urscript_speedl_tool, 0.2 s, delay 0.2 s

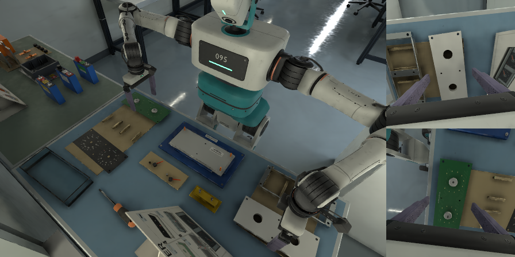R -234 693 772, 0 100 0, -59 0 -81, 128. L 268 688 198, 0 100 0, -55 0 -84, 128. Base. Camera 748, 0 76 65, 100 -1 0

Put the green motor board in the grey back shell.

speedl(in_tool([0.001, -0.001, 0.017, 0.00, 0.00, 0.00]), a=5) # right
rq_move(24) # right
speedl(in_tool([0.000, 0.000, 0.000, 0.00, 0.00, 0.00]), a=5) # left
rq_move(0) # left
set_base([0.000, 0.000, 0.00])
